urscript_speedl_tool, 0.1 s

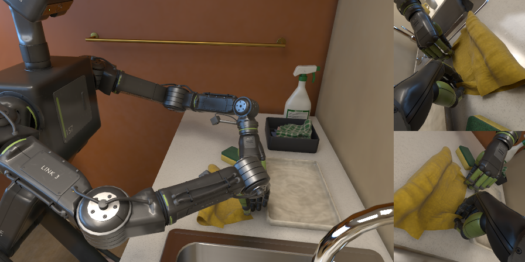R 141 560 607, 10 100 -1, 23 -1 97, 5, tips 17 44 119, 21 63 123, 4 65 124, -12 66 122, -28 68 109. L 161 559 761, 11 99 -1, 5 1 100, 4, tips 17 -45 119, 21 -62 123, 4 -66 123, -12 -65 121, -27 -66 109. Base. Camera 1483, 0 46 89, 100 0 0

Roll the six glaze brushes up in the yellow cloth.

speedl(in_tool([0.002, 0.007, 0.009, 0.00, 0.00, 0.00]), a=5) # right
rq_move(243) # right
set_thumb([0.000, -0.004, 0.010]) # right
set_index([0.000, 0.000, 0.000]) # right
set_middle([0.000, -0.015, -0.002]) # right
set_ring([0.000, -0.014, 0.000]) # right
set_little([0.000, -0.014, 0.000]) # right
speedl(in_tool([0.005, -0.014, 0.010, 0.00, 0.00, 0.00]), a=5) # left
rq_move(251) # left
set_thumb([0.011, -0.025, -0.004]) # left
set_index([-0.010, 0.028, -0.002]) # left
set_middle([0.000, 0.017, 0.001]) # left
set_ring([0.000, 0.016, 0.000]) # left
set_little([0.000, 0.013, 0.000]) # left
set_base([0.000, 0.000, 0.00])
